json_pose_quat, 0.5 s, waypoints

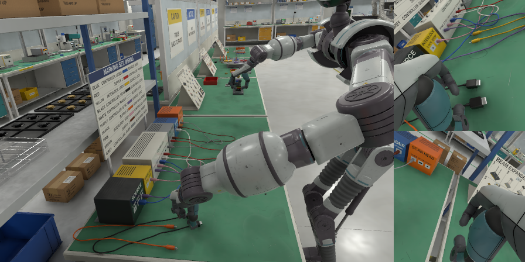R 494 -493 188, 0 0 -100, 99 -17 0, 10, tips 24 37 133, 26 80 136, 8 54 93. L 664 569 26, 0 0 -100, -65 76 0, 10, tips 24 -37 133, 26 -80 135, 9 -54 93. Base. Camera 493 1275 675, 15 -90 -40, -99 -14 -5
{"right": {"position": [0.494, -0.493, 0.188], "rotation": [0.000, -0.763, -0.646, -0.001], "gripper": 0.010, "thumb": [0.024, 0.037, 0.133], "index": [0.026, 0.080, 0.136], "middle": [0.008, 0.054, 0.093]}, "left": {"position": [0.664, 0.569, 0.026], "rotation": [0.002, -0.348, 0.937, 0.000], "gripper": 0.010, "thumb": [0.024, -0.037, 0.133], "index": [0.026, -0.080, 0.135], "middle": [0.009, -0.054, 0.093]}, "base": [0.000, 0.000, 0.000]}

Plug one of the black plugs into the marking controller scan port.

{"right": {"position": [0.495, -0.494, 0.188], "rotation": [-0.001, -0.765, -0.644, 0.001], "thumb": [0.024, 0.036, 0.133], "index": [0.027, 0.081, 0.135]}, "left": {"position": [0.656, 0.569, 0.026], "rotation": [0.003, -0.376, 0.927, -0.003], "thumb": [0.024, -0.036, 0.134]}}
